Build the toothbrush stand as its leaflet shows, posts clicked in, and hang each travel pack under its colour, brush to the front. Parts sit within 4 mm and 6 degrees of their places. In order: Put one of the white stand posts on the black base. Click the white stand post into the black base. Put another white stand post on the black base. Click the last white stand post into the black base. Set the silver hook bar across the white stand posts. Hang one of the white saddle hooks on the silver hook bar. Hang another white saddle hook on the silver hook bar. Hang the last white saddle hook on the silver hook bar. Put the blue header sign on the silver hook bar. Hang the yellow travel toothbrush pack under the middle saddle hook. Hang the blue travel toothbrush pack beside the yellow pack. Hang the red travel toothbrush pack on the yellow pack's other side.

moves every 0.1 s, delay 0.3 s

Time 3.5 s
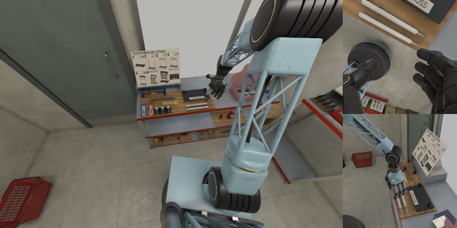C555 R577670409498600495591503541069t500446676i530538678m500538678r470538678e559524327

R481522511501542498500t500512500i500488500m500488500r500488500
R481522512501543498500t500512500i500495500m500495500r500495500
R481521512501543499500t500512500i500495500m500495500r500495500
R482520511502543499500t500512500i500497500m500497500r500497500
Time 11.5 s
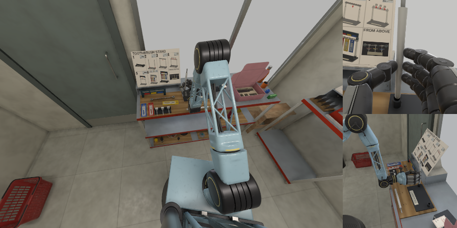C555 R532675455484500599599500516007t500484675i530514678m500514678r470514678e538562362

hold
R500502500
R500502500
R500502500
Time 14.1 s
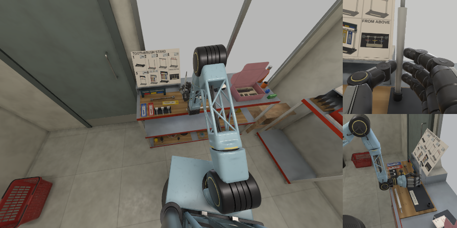C555 R532682455484501599599501516010t500482676i530515678m500515678r470515678e538568365

Rt500497500
hold
Rt500499500r500502500
R500500501i500501500m500501500
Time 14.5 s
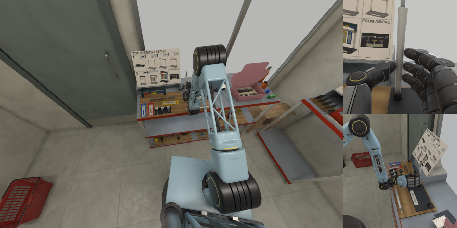C555 R532682455484501599599501516013t500481676i530517678m500517678r470517678e538568365

R499500505
R499500506t500503500i500496500m500497500r500496500
Rt500505500i500494500m500495500r500494500
Rm500495500
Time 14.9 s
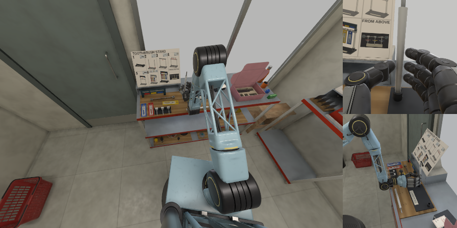C555 R532682455484501599599501516017t500478676i530519678m500519678r470519678e538568365

R500499500t500499500i500499500m500495500r500498500
Rt500508497i500495498m500496498r500496498
Rt500517492i500491496m500492496r500491496
Rt500525488i500487495m500489495r500487495
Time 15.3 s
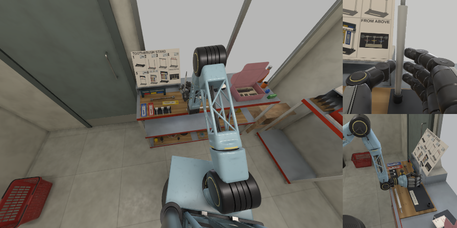C555 R532682457484501599599501516013t500480676i530516679m500516679r470516679e538568365

Ri500488495r500488495
R500501500
R500503500
R500504500
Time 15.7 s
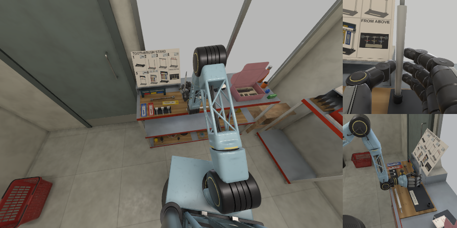C555 R532682457484501599599501516010t500481675i530515678m500515678r470515678e538568365

R500506500
R500507500
hold
R500505499
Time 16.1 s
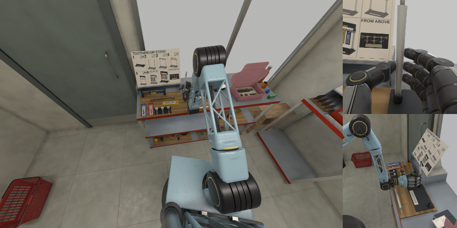C555 R532683457484500599599501516010t500482675i530515678m500515678r470515678e538569366

R500502500
R500500500e496498498
R500497500
R500496500
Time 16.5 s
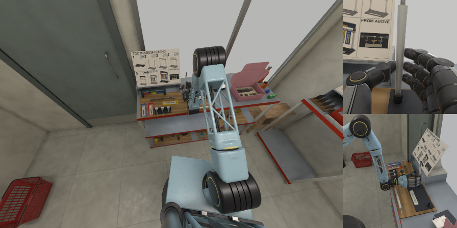C555 R532683457484500599599501516010t500482675i530515678m500515678r470515678e538570366

hold
hold
R500499499
hold
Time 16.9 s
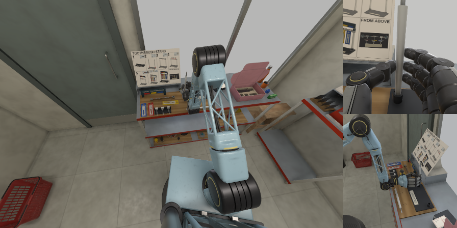C555 R532682456484501599599501516010t500482675i530515678m500515678r470515678e538568365

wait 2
Rt500515494i500492497m500492497r500492497
Rt500504499i500498500m500498500r500498500
Rt500499500i500501500m500501500r500501500
R500499500
Rt500499499i500501499m500501499r500501499
hold
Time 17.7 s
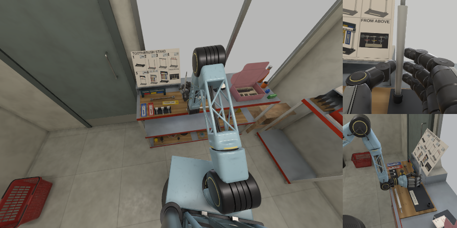C555 R532682456484501599599501516011t500481676i530515678m500516678r470516679e538569365

Rt500497500i500503500m500504500r500504500
Rt500492500i500509500m500508500r500508500
Ri500507500r500507500
Rt500496500
hold
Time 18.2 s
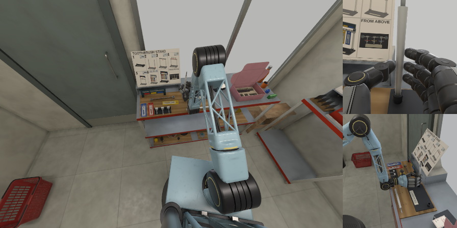C555 R532682457484501599599501516015t500479675i530517678m500518678r470518678e538568365

hold
R501500496
R502498486
R504497476498500501500t500501500i500498500m500498500r500498500
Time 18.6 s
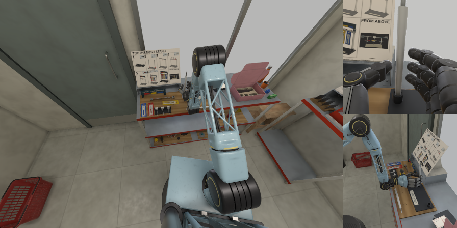C555 R532682457484501599599501516029t500473675i530524678m500525678r470524678e538568365

R507498470491501505500t500504500i500495500m500496500r500495500
R510499469484502510500m500496500
R512500473479503514500i500496500m500496500r500496500e519457473
R513502477475504516500t500504500m500497500e521455469
